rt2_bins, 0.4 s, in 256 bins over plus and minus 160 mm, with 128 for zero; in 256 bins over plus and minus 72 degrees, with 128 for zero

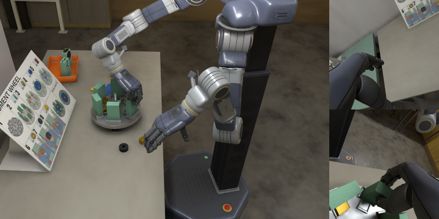R 394 34 137, 2 1 -100, -76 65 -1, 19, tips 15 30 124, 24 64 125, 7 64 125, -10 43 56, -22 42 51. L 341 420 274, 0 0 -100, -100 0 0, 96, tips 15 12 123, 21 -106 124, 4 -106 125, -13 -107 122, -28 -104 102. Base. Camera 527 1099 987, -19 -74 -64, -98 22 4

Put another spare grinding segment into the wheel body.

0 128 128 124 128 128 128 237 127 105 136 129 139 132 129 141 134 128 128 128 128 128 128 128 128 128 128 128 128 0 128 128 128 128 128 128 128 128 128 128 128 128 128 128 128 128 128 128
